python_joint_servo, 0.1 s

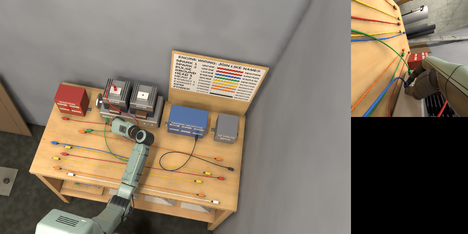R joints 1 24 81 55 -79 -112, 715 174 56, 60 27 -75, -22 96 17, 0, tips 16 45 149, 22 70 151, 8 55 75, -14 52 67. Torso joints 588. Base. Camera 36 -247 1746, 43 8 -90, 30 -95 6
arm.servo_j([0.009, 0.419, 1.416, 0.952, -1.371, -1.957])
arm.gripper.move(0.000)
arm.move_thumb(0.016, 0.045, 0.149)
arm.move_index(0.022, 0.070, 0.151)
arm.move_middle(0.008, 0.055, 0.075)
arm.move_ring(-0.014, 0.052, 0.067)
torso.move(0.588)
base.move(0.000, 0.000, 0.000)

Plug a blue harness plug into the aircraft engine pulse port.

arm.servo_j([-0.001, 0.401, 1.440, 0.940, -1.333, -1.942])
arm.move_thumb(0.023, 0.082, 0.131)
arm.move_index(0.028, 0.033, 0.133)
arm.move_middle(0.008, 0.055, 0.076)
